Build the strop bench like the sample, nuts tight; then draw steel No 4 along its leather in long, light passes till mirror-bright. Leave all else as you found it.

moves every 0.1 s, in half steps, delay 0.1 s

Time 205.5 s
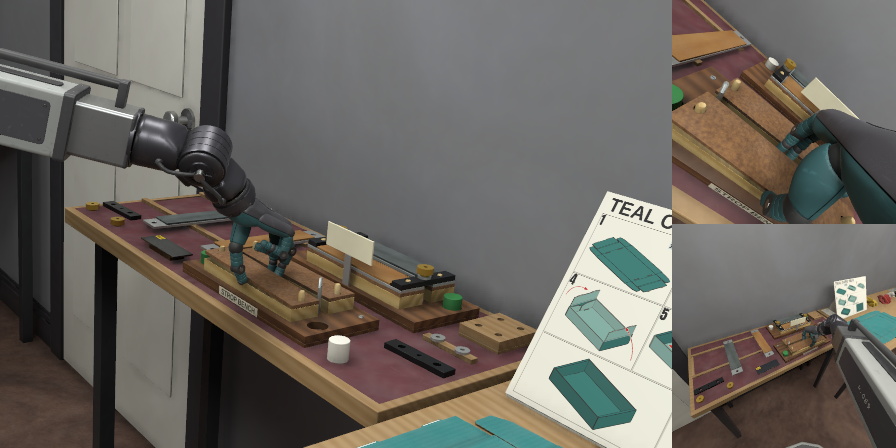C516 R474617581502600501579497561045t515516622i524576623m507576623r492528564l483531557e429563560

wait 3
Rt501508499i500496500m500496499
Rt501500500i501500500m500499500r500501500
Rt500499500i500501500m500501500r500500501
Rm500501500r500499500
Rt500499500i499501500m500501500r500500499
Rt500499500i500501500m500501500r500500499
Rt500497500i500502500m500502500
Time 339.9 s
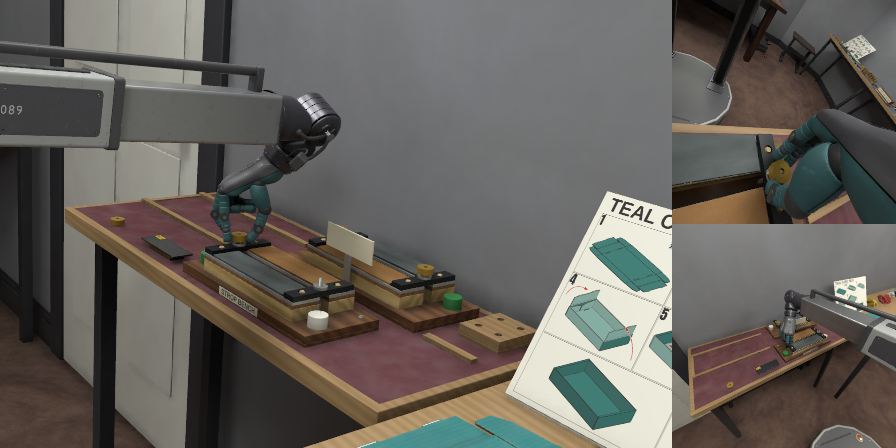C516 R463609608501600500402501519022t515528622i524564623m507566623r492531578l482532570e472557590

R500500498500610502500t500502499m500498499
R500500498502612500500t501509497i499495499m499495498r500499497l501500498
R500498500502614500500t502515494i498492498m499492496r500499496l502499496
R502498500502612500500t502516494i498491498m499490496r500499496
R502498499500612498500r500499496l502499496
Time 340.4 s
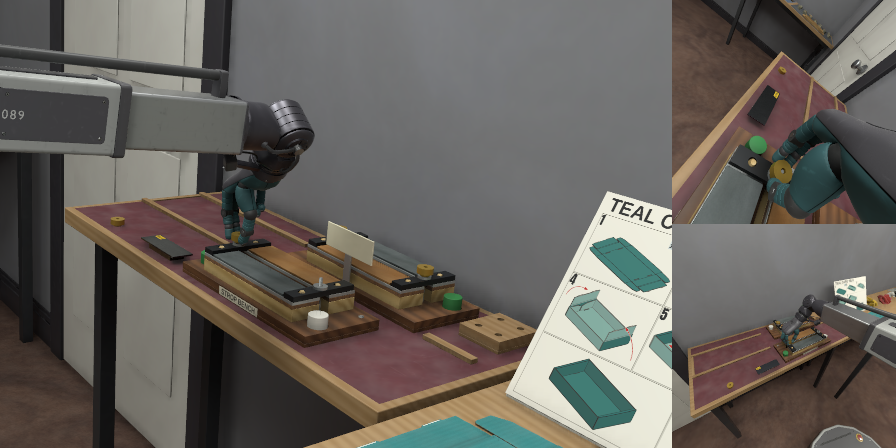C516 R463610608499600499466501594018t515530621i523562622m506565623r492530575l483531567e457557568

R502498499500612498500r500499496l501499496
R502498499500612498500t501514495r500499496l501499496
R502498499500610498500r500499496l501499496
R502498499501606496500r500499496l501500497
R502498499499604498500i499491498m500490496r500499496
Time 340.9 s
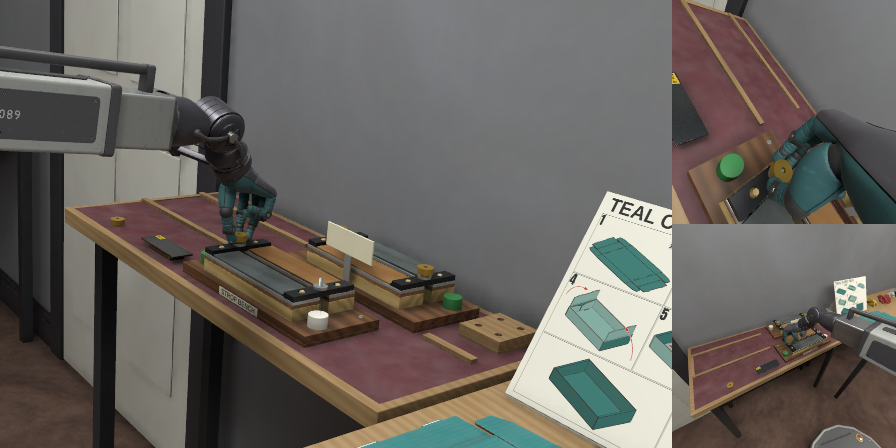C516 R463610608499600499562501578018t516531621i523562623m506565623r492529570l484530560e432556567

R502498499499604498500r500499496l500501498
R503498497499606498500
R503498497499610498500r500500496l500501498
R503498497498612500500
R503498497496612499500
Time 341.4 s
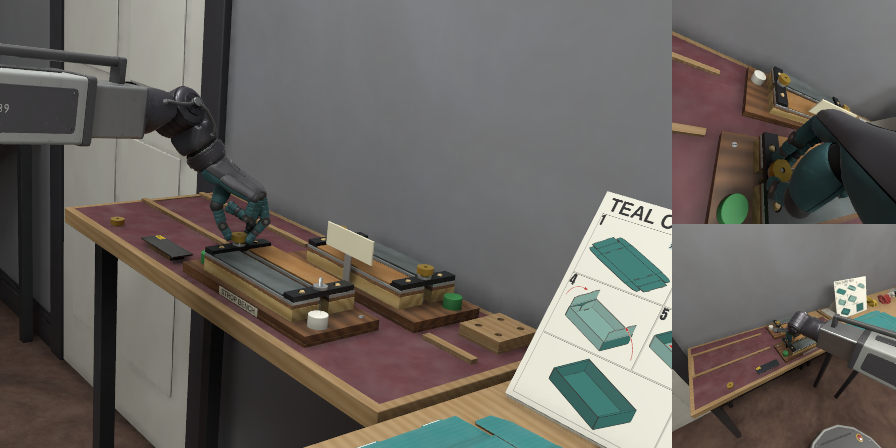C516 R463610608499600501600501490018t516531621i524562623m507565623r492528565l483531557e422556586

R503498497496612499500
R501498496498612500500t499514496r500501498
R501498496498612501500
R501500496500612502500
R500500498500604502500t499512497i499494499m499494498
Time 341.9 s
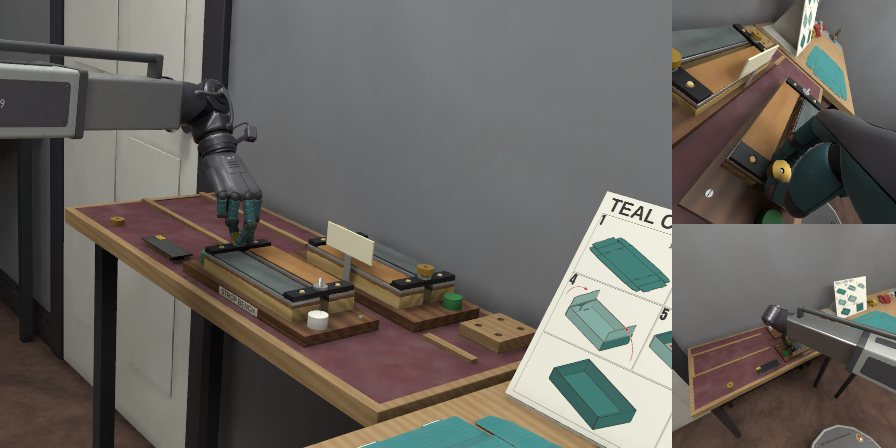C516 R464610608500600501542501409018t516530622i524561623m507564622r492529564l483531556e435557610

R499498498498566501500t500504499i500498500m500498500r500500499
R499498498498516501500t501500500i500501500m500501500r500499500
R499500498500458502500t501499500i500501500
R500500498500412502500i500501500m500501499
R500500498500390500500t500499500i500501500
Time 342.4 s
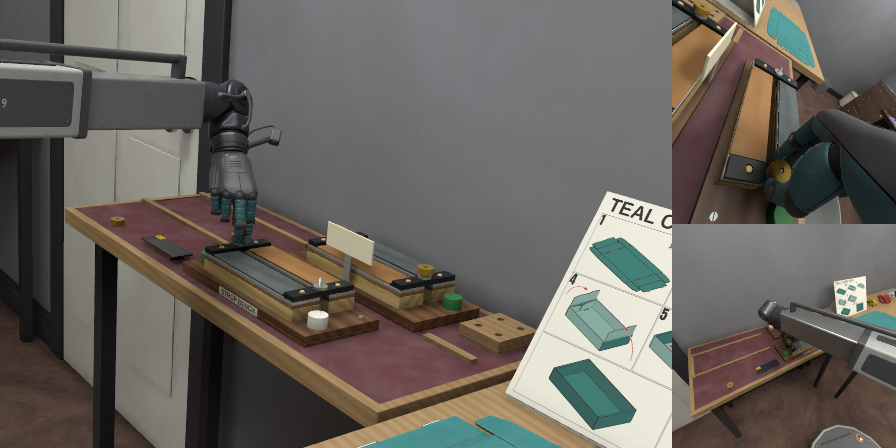C516 R463610608499600500544500410022t517528622i525564623m507565623r493528565l483531557e435557611

R500500498500386500500t499497499i500503499m500503500r500501500
R500498500502384499500t499496499i499504499m500504500
R500498500502384499500t499498499i499503499
R499498498502384499500t499499500i500504499r499500503l500500502
R500498498502390499500t499501501i500495500m500499501r499502513l499501514
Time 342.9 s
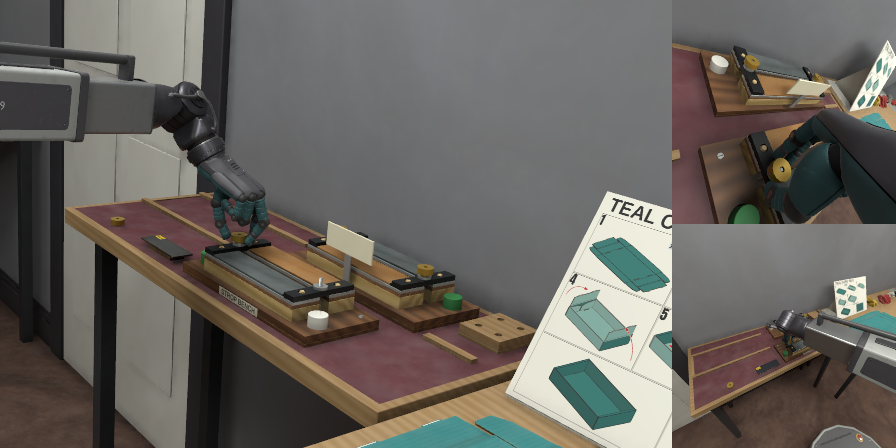C516 R463610608498600499600502492029t516525621i524568623m507570622r492529566l483531557e422556586

R500496498503412497500t499504501i500496500m500496501
R502496499503448497500i499497500
R502498499500514498500t499505500m500494500
R502500499500576500500t500505500i500499500
R502500499500606498500t500501499i500497499m500498499
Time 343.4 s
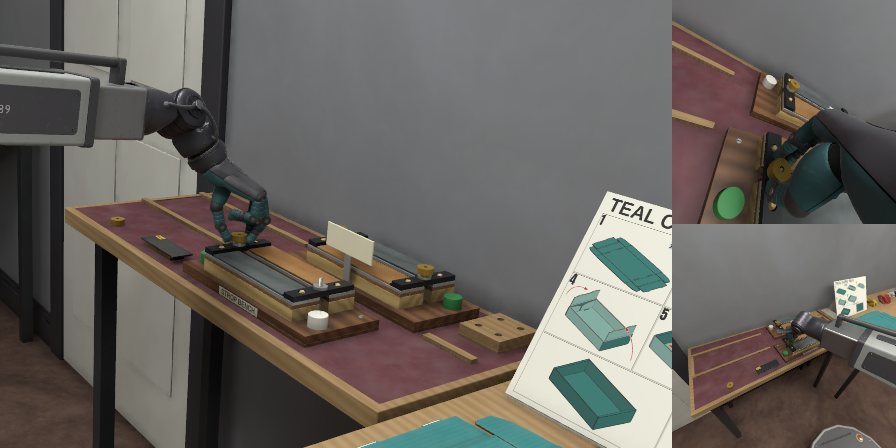C516 R463610608498600500600502507021t515530622i524566623m507566624r492531578l482532570e422556582

R502498499499612498500t501507498i499493499m499494498r500500498l500500499
R502498499498612500500t501513495i499490498m499491496r500499496l501499497
R502498499498612500500t502518494i498489498m499490496l502499496
R502498499498612500500r500499496l502500496
R502498499498608501500t502514496i498492498m500494498l501500498
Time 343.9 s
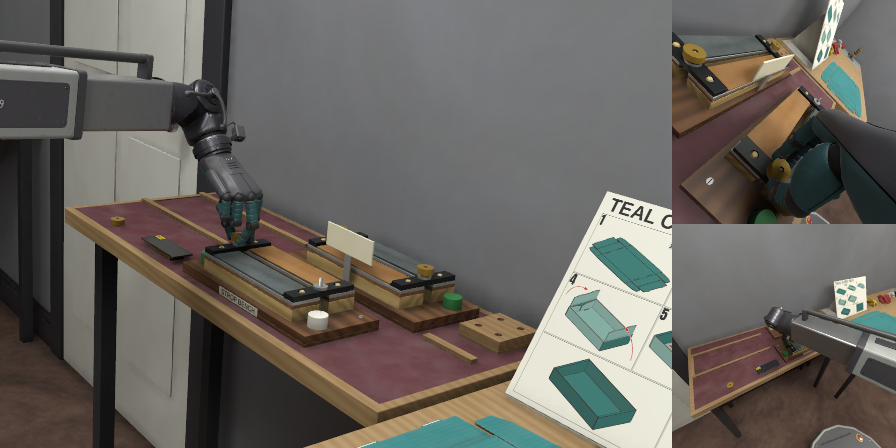C516 R463610608500600501557501418018t514530622i524563623m506563622r492530575l483531566e431557607

R502498499498584501500t501505499i500498500m500498500r500500501l500500501
R502498499498556501500t500499500i500501500m500501500l499500502
R500498498500528502500m500501500l499500502
R500498498500510500500t501499499i500502500
Rm500501500l500500501
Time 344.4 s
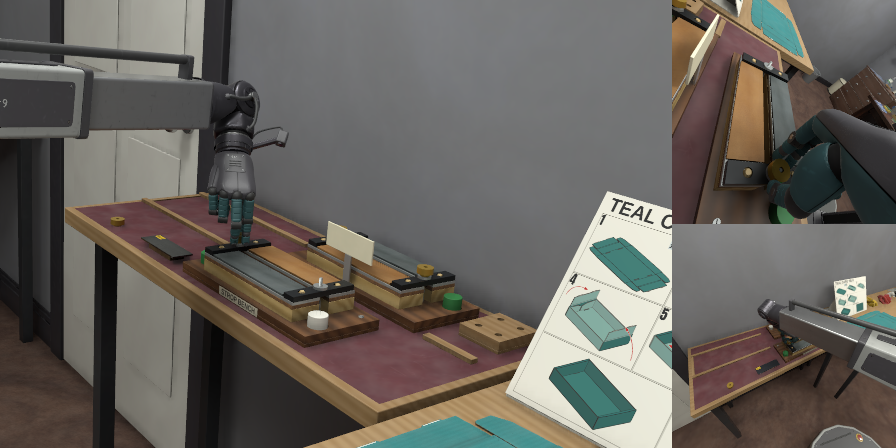C516 R463610608500600500513500401022t514528622i525565623m506565623r492530576l482531567e442557614

R502500499t501498500i500503500m500503500
Rt501495500i500506500m500505500r500501501l500501502
Ri499505500l500501502
R502500499t500498500r500501501l500501502
Rl500501502
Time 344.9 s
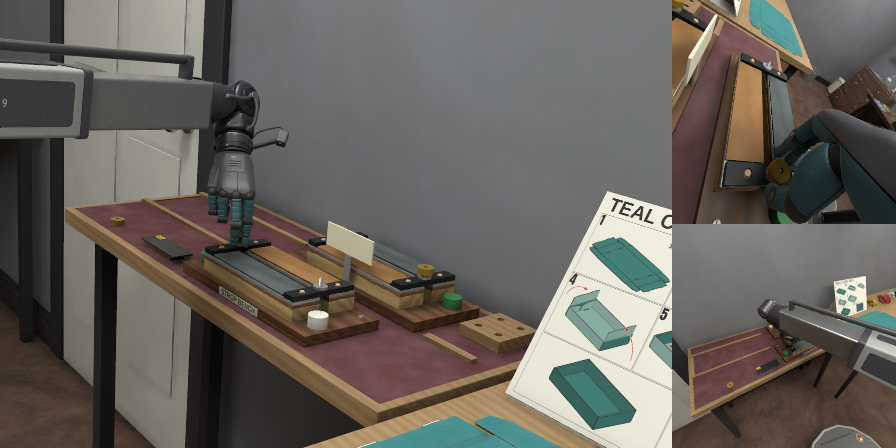C516 R463610608500600500513500401032t515523622i524571623m506570623r492531577l482532569e442557614

R502500499
hold
R502500499
hold
R502488499
R500468500500498500500
R494462507500486500500m501502500
R483472516500466500500
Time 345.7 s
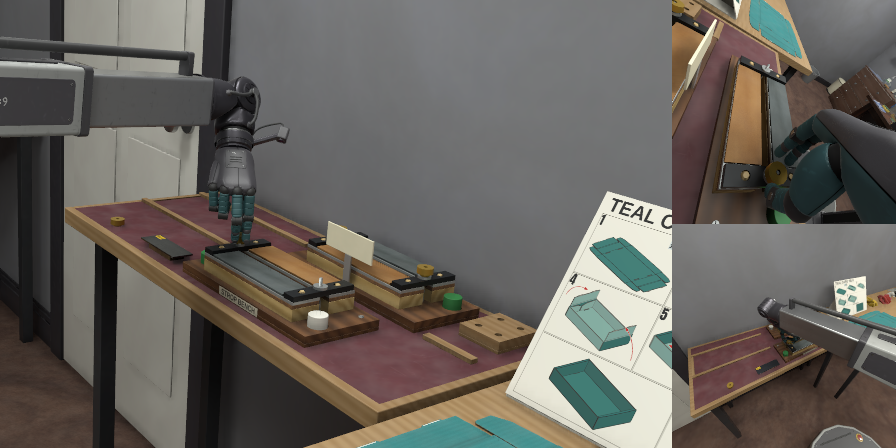C516 R463605608500600500515500401032t515524622i524571623m506570623r492531578l482532570e440553615

R472488528500448502500
R465500532500438500500
R464506534502434500500
R464508534502434500500
R464508536500434500500
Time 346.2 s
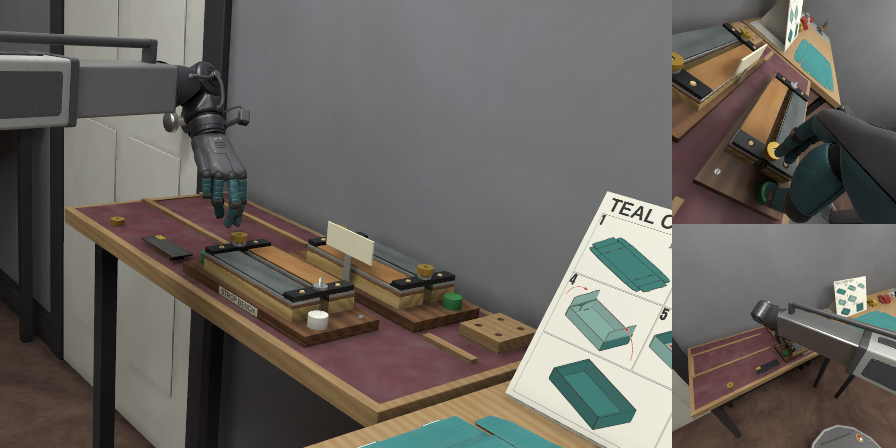C516 R455604616499600500562500422033t515524622i524571623m507572623r492531578l482532570e421552613

R462508536500434500500
R464506536502434500500
R464506534502434500500
R464506534502432500500
R464508534502434500500
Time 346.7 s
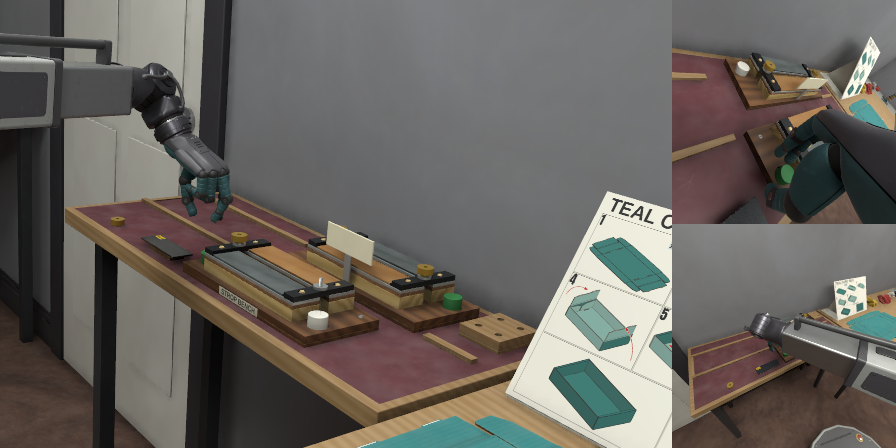C516 R444606626500600498596500473033t515524622i524571623m507572623r492531578l482532570e406554607

R464508536504434501500
R464508536504434501500
R464506534502434500500
R464508534502434500500
R466508535501432502500
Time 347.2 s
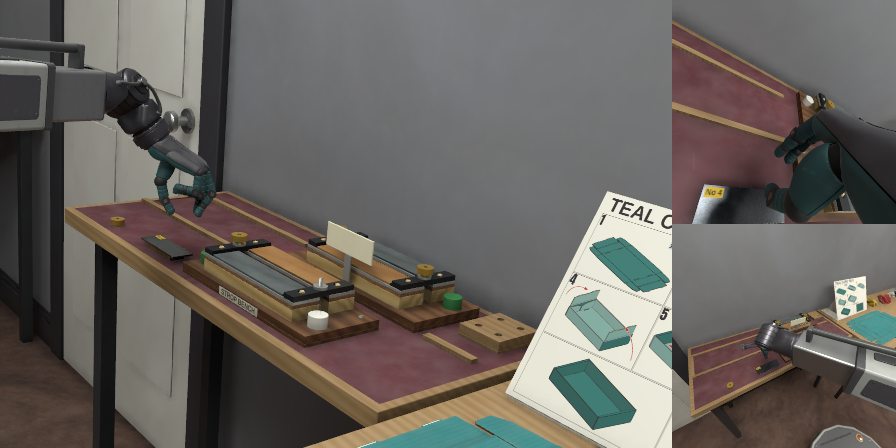C516 R434608636500600499594500534033t515524622i524571623m507572623r492531578l482532570e400555600

R466508535501434502500
R466506537503434503500
R466506537503434503500
R466506535501434502500
R464506536501432502500
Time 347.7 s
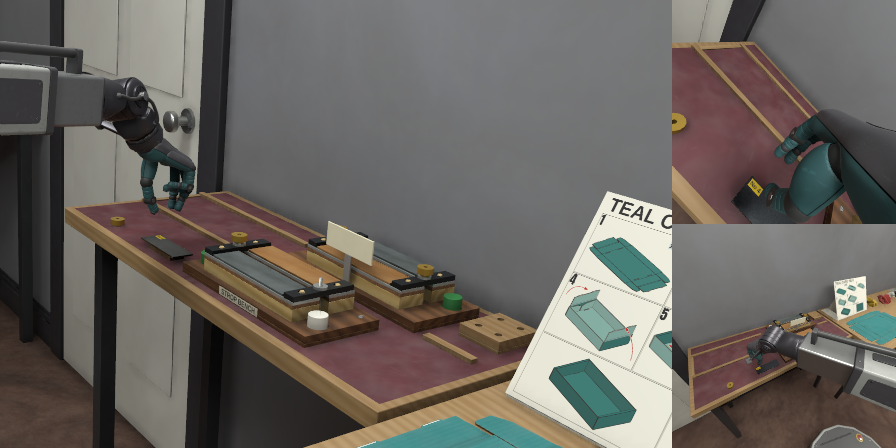C516 R424610646501600499556501583033t515524622i524571623m507572623r492531578l482532570e402557599

R466508537501432502500
R466508537501434502500
R466506537501434502500
R466506537501434504500
R466508535501434504500
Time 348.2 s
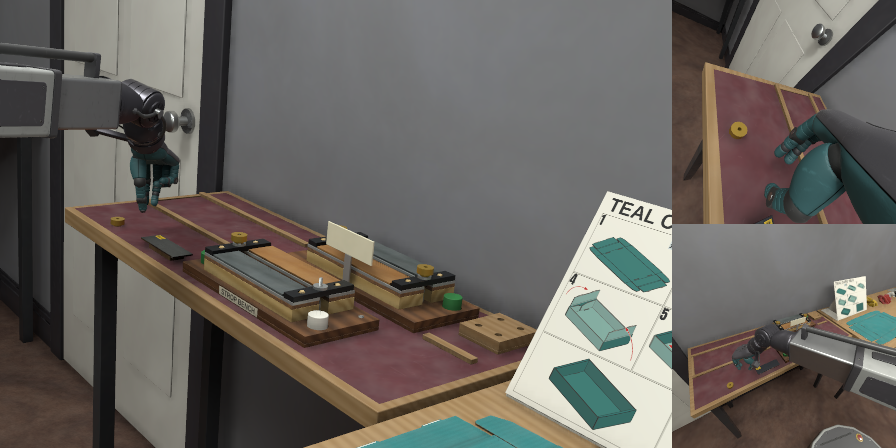C516 R413612657501600499491501600033t515524622i524571623m507572623r492531578l482532570e408559607

R467508533501436504500
R470506529501442502500
R475504527500452502500
R482502520499462504500
R488502514499472504500
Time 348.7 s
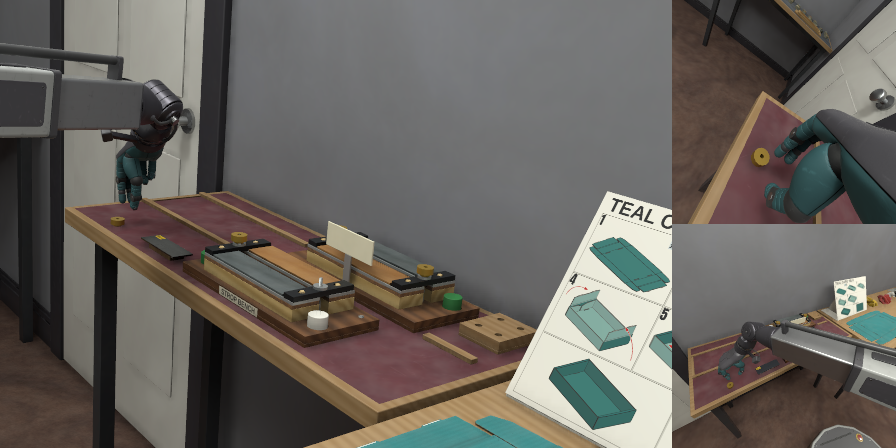C516 R405614664501600500447501585033t515524622i524571623m507572623r492531578l482532570e413560621

R494500509500484502500
hold
hold
hold
R492512500
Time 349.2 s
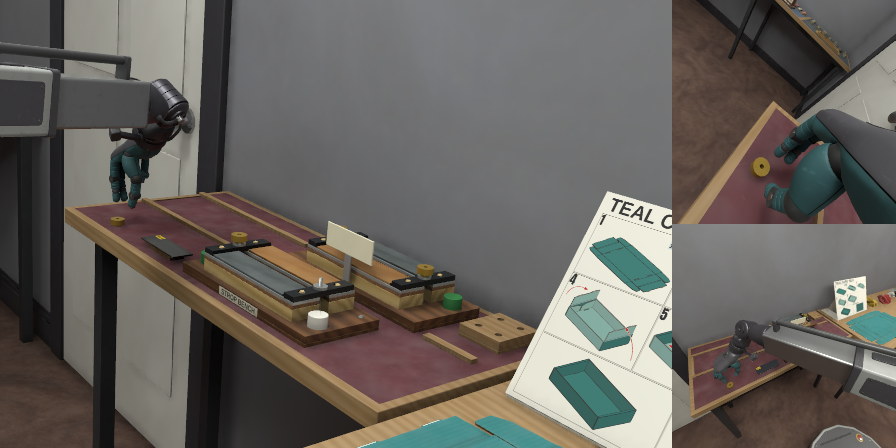C516 R404614666500600499439501579033t515524622i524571623m507572623r492531578l482532570e414561624

R483526504
R481536503
R487540503502500500500
R494534500
R500524498
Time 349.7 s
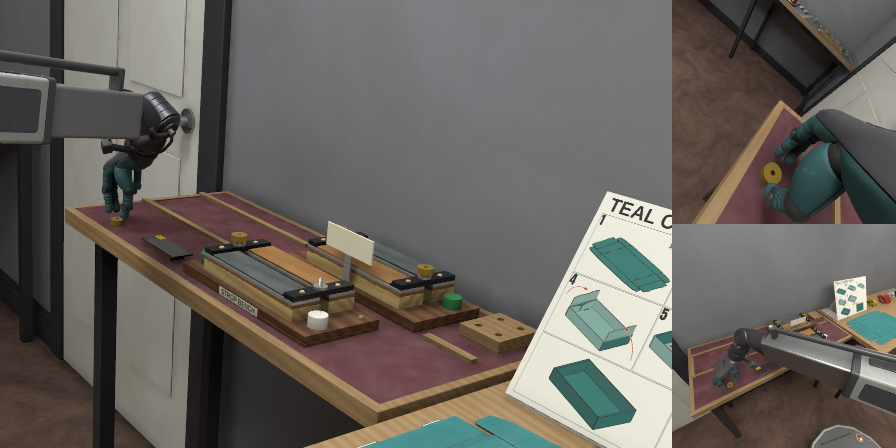C516 R400623667500600500439500579033t515524622i524571623m507572623r492531578l482532570e410568624

R502510499
hold
hold
Rt500503501i500493500m500496500
Rt500504501i500492500m500495500
Rt500505500i500492499m500495500
